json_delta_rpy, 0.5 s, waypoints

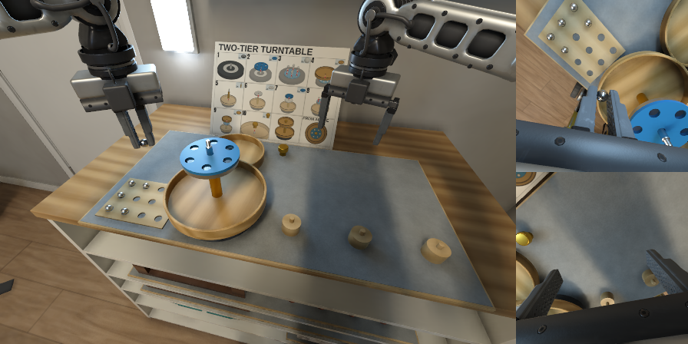R 538 -221 172, 0 0 -100, -59 -81 0, 110. L 483 193 197, 0 0 -100, 30 -95 0, 15. Base. Camera 124 -4 423, 75 -4 -66, -5 -100 0

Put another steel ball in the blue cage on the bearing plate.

{"right": {"position": {"x": 0.0, "y": -0.1, "z": -0.2}}, "left": {"position": {"x": -26.0, "y": -108.9, "z": 30.5}, "rotation": {"roll": -0.1, "pitch": 0.0, "yaw": 0.0}, "grip": 0.10}, "base": {"forward": 0.0, "left": -0.1, "turn_left": 0.0}}
